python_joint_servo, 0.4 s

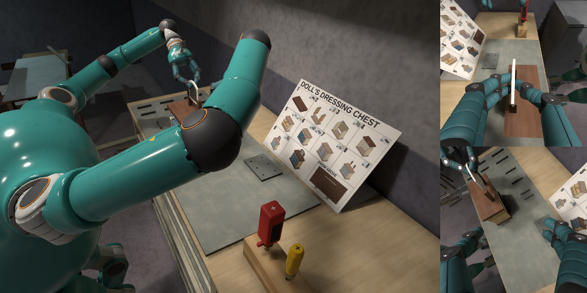R joints 143 61 -93 82 136 -67 75, 564 -24 312, 10 56 -82, 90 -41 -17, 102, tips 0 -60 145, 12 59 147, -12 58 147. L joints 85 78 -26 90 -51 86 -141, 525 207 277, 4 -77 -63, -100 -1 -5, 0, tips 0 8 145, 12 -9 146, -12 -8 146. Torso joints 383. Base. Camera 199 -667 689, 36 71 -60, 89 -45 0
right.servo_j([2.498, 1.062, -1.615, 1.423, 2.374, -1.177, 1.317])
right.gripper.move(0.102)
right.move_thumb(0.000, -0.060, 0.145)
right.move_index(0.012, 0.059, 0.147)
right.move_middle(-0.012, 0.058, 0.147)
left.servo_j([1.481, 1.368, -0.451, 1.568, -0.896, 1.494, -2.457])
left.gripper.move(0.000)
left.move_thumb(0.000, 0.008, 0.145)
left.move_index(0.012, -0.009, 0.146)
left.move_middle(-0.012, -0.008, 0.146)
torso.move(0.383)
base.move(0.000, 0.000, 0.000)

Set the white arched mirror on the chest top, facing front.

right.gripper.move(0.103)
right.move_thumb(0.000, -0.061, 0.145)
right.move_middle(-0.012, 0.059, 0.147)
left.servo_j([1.452, 1.369, -0.448, 1.582, -0.899, 1.476, -2.469])
left.move_thumb(0.000, -0.007, 0.138)
left.move_index(0.012, 0.001, 0.142)
left.move_middle(-0.012, 0.008, 0.138)
